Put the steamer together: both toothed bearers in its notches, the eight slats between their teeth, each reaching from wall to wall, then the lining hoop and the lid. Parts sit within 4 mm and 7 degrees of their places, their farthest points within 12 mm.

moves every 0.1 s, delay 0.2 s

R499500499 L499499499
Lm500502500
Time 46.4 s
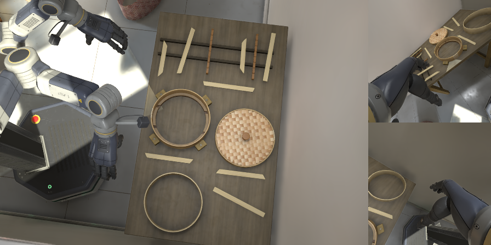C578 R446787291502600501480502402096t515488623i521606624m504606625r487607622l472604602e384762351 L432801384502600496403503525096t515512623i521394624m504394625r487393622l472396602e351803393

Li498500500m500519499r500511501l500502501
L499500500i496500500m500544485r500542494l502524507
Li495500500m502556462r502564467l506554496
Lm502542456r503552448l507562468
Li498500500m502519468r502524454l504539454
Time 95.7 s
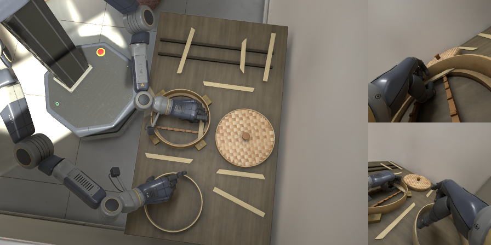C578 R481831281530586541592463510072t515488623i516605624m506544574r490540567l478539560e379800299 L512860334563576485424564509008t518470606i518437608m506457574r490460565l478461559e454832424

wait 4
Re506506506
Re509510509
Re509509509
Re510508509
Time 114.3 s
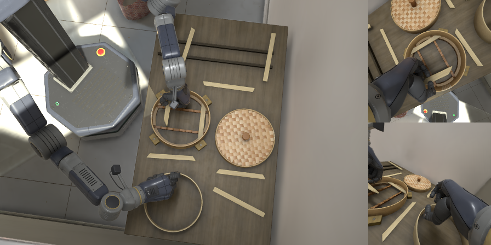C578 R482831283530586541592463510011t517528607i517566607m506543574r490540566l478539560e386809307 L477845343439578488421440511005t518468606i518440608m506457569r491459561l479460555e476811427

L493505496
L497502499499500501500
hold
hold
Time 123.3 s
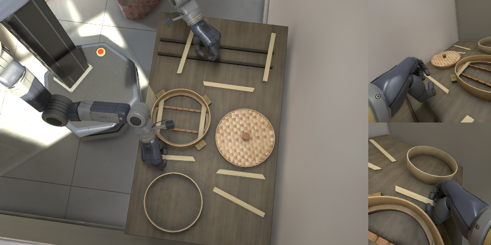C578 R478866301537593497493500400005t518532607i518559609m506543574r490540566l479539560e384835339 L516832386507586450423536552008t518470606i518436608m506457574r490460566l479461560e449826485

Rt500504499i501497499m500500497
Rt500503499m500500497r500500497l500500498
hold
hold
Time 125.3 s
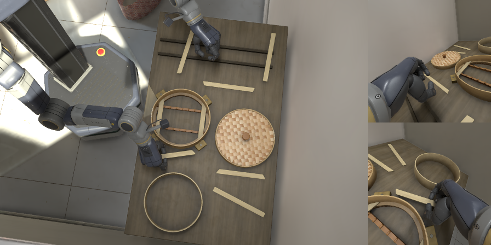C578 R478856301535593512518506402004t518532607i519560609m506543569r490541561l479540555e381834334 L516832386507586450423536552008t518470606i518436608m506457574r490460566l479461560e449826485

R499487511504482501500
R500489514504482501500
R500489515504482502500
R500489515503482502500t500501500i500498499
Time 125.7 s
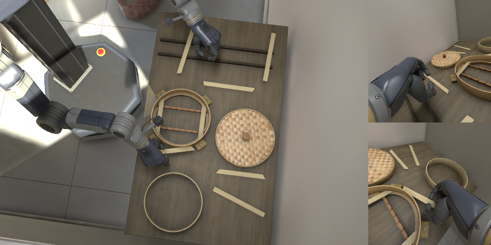C578 R478849307528592527547512412001t518534606i519557608m506543569r490541561l479540555e381833332 L516832386507586450423536552008t518470606i518436608m506457574r490460566l479461560e449826485

R500490515503483502500t500502501i500497501m500500506r500499505l500499504
R499494509502489501500t500503501i500496501
Rt499504501i500496501
R499499500
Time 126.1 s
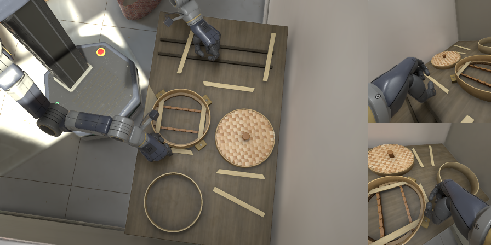C578 R478845313518592536564516425000t518535606i519555608m506543571r490540564l479540557e383831329 L516832386507586450423536552008t518470606i518436608m506457574r490460566l479461560e449826485

R499499500t500504500i500498499
R499498500t500495500i499508500
R498493500t500489499i498513499
R498488500t500489500
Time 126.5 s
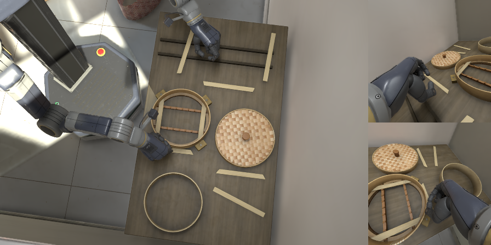C578 R478845313518591536565517426000t517539607i519553608m506543574r490540566l478539559e383831329 L516832386507586450423536552008t518470606i518436608m506457574r490460566l479461560e449826485

R499487500i499507500
R499489500
R499493501
hold
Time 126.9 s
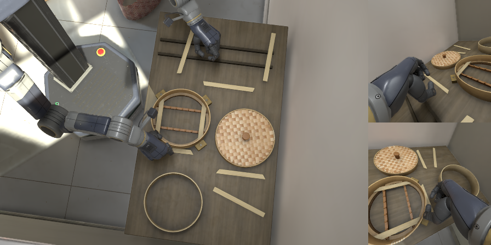C578 R478841313518591536565517426011t517528607i517565608m506543574r490540566l478539559e384830328 L516832386507586450423536552008t518470606i518436608m506457574r490460566l479461560e449826485

R499499500
hold
Rt499494501i499506500
R497501501t498488502i498514501
R495502503t497484509i498521513
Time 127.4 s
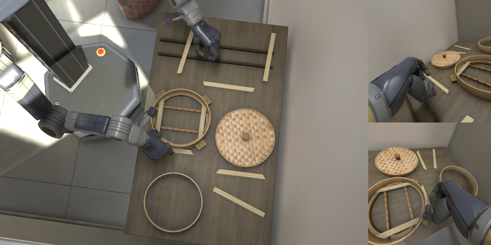C578 R478840313518591536565517426013t517527607i517566608m506543574r490540566l478539559e385829328 L516832386507586450423536552008t518470606i518436608m506457574r490460566l479461560e449826485

R492504505499499500500t497485512
R490506506
R488508507499500500500
R487509508498500500500
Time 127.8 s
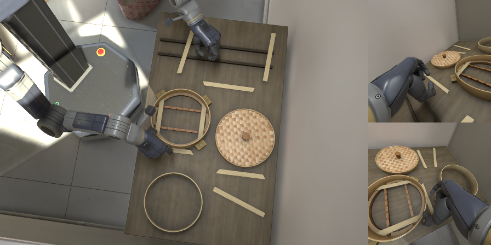C578 R475842315518592536566516426041t514509618i515587621m506543574r490540566l478539559e382832329 L516832386507586450423536552008t518470606i518436608m506457574r490460566l479461560e449826485

R486509508498499500500t501499501
R487508509
R488507508499499501500
R490506506t501499500
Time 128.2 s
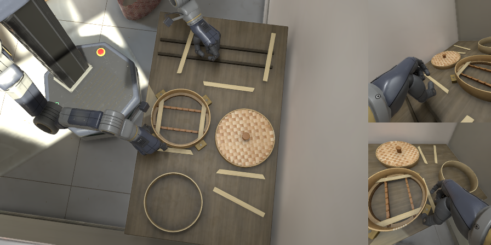C578 R469846319517593534566514427043t514507620i515588621m506543574r490540566l478539559e377836333 L516832386507586450423536552008t518470606i518436608m506457574r490460566l479461560e449826485

R493505504
R495503502
R497501501
hold
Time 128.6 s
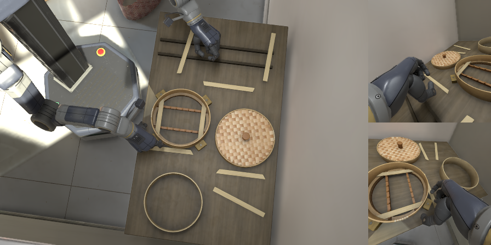C578 R466848320516593533567514427044t515506620i515588621m506543574r490540566l478539559e374838336 L516832386507586450423536552008t518470606i518436608m506457574r490460566l479461560e449826485

hold
R499502500499500500500
R499506500
R499510501
R499513500
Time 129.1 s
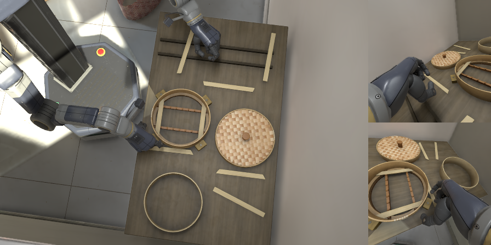C578 R466849320516593532567514427044t515506620i515588621m506543574r490540566l478539559e373838336 L516832386507586450423536552008t518470606i518436608m506457574r490460566l479461560e449826485

R499515500
R499515501
R499514500500501499500
R499513500
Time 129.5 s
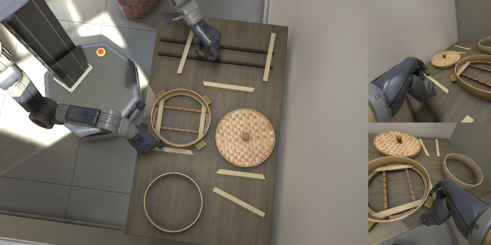C578 R466856321516593532567514427044t515506620i515588621m506543574r490540566l478539559e371840339 L516832386507586450423536552008t518470606i518436608m506457574r490460566l479461560e449826485

R498510499
R497507498
R494505495
R492502492
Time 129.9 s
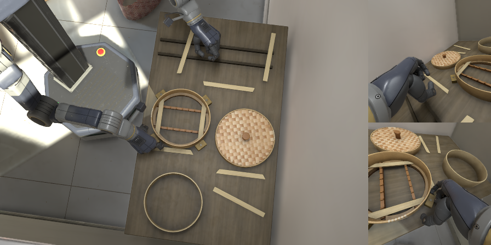C578 R466861320517593532566513426044t515506620i515588621m506543574r490540566l478539559e369841340 L516832386507586450423536552008t518470606i518436608m506457574r490460566l479461560e449826485

R491499491
R490499491
R490499491
R491499491
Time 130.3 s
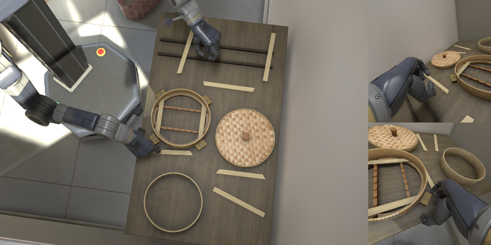C578 R462861316517593532566513426044t515506620i515587621m506543574r490540566l478539559e367841341 L516832386507586450423536552008t518470606i518436608m506457574r490460566l479461560e449826485

R491500491
R491500491
R491499491
R491497492t500502497i500496494
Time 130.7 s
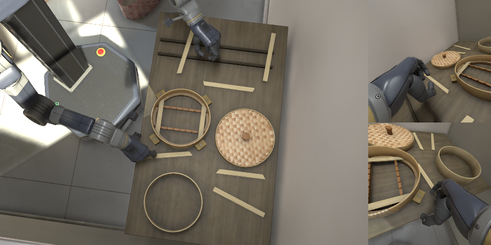C578 R459861312517593532566513426044t515506620i515587621m506543574r490540566l478539559e365842342 L516832386507586450423536552008t518470606i518436608m506457574r490460566l479461560e449826485

R493492494t501510489i501488486
R495486496t501512487i501489488
R498479498t501510490i501490493
R500475499500501500500t501508495i501491498
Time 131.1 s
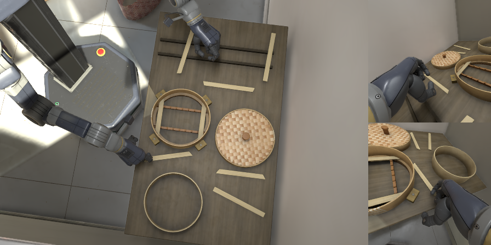C578 R456858309517593532566513426029t516515611i516576609m506543574r490540566l478539559e365842341 L516832386507586450423536552008t518470606i518436608m506457574r490460566l479461560e449826485

R506479498500505498500t501509498i501494499e507495488
R512487495500509496500t501508499i501495500
R516495492500513494500t499499500i500499500
R520501492499516493500t499496500i500498500m500500497r500501498l500500498
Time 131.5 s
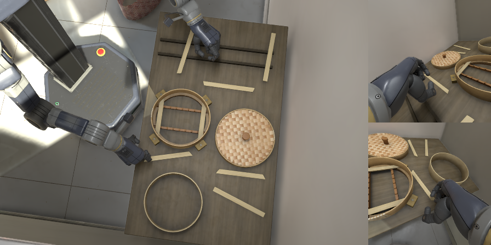C578 R460850308522593531561511421015t517526606i517569607m506543574r490540566l478539559e368840336 L516832386507586450423536552008t518470606i518436608m506457574r490460566l479461560e450826485

R521506492499517493500t500500501i500498500m499500500r499500500l501500500
R520509492498517493500t501503500m500500501
R519510492498517493500t501504500m500500501r500500501l500500501
R518511493498516493500t500501499i500498500
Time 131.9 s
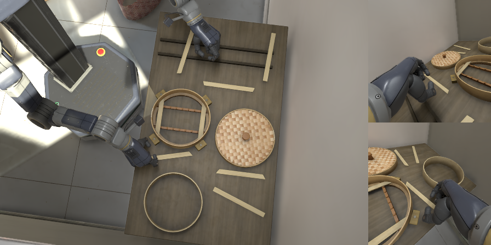C578 R469852304538590522540505409015t517525607i517566608m506543574r490540566l479539559e371840338 L516832386507586450423536552008t518470606i518436608m506457574r490460566l479461560e450826485

R514509494498513494500t500501499i500497499m500500498r500500498l500500499
R509506497498509496500i500499500m500501500r499500500l501500500
R504502499t500502499i500498499m500500499r500500499l501500499
Rt500501500i500501500m500500501r500500501l500500501
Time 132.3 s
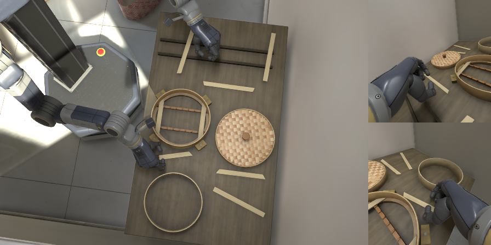C578 R477856301549587510522500402012t517527606i518564607m506544573r490540565l479539559e374840340 L516832386507586450423536552008t518470606i518436608m506457574r490460566l479461560e450826485

Rm500500501
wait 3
R500500500500501500500
R501503500
R502507500500501500500
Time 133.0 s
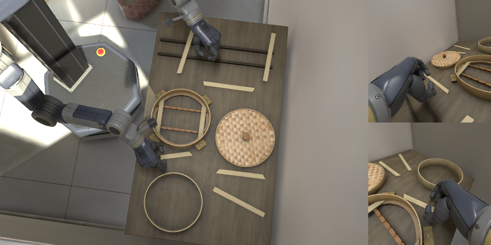C578 R477856301549587510521499402011t517528606i518565607m506544574r490540566l478539560e374839340 L516832386507586450423536552008t518470606i518436608m506457574r490460566l479461560e450826485

R503510501
R503512501500501500500
R502514500
R501514500
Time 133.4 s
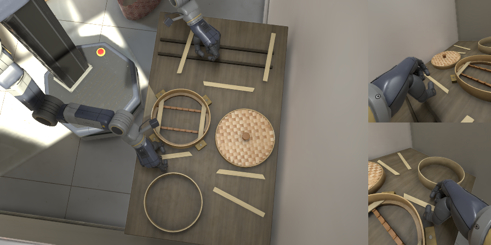C578 R479860301549587510520500402011t517528606i518565607m506544574r490540566l478539560e375839340 L516832386507586450423536552008t518470606i518436608m506457574r490460566l479461560e450826485

R500511501
R499507501
R499504500
R499502500
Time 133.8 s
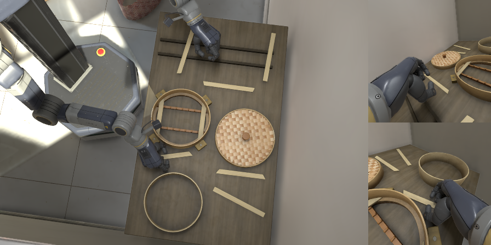C578 R479865301549587509519500402011t517528606i518565607m506544574r490540566l478539560e374840341 L516832386507586450423536552008t518470606i518436608m506457574r490460566l479461560e450826485

hold
R499500500
Rt500504500i500496500
hold
Ri500495500
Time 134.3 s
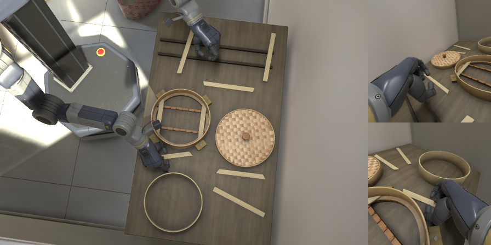C578 R480866301549587509519500402011t517528606i518565607m506544574r490540566l478539560e374840341 L516832386507586450423536552008t518470606i518436608m506457574r490460566l479461560e450826485

Rt500503500i500495500
hold
Rt500499500i500499500
Rt500500499i500498499m500500499r500500499l501500499
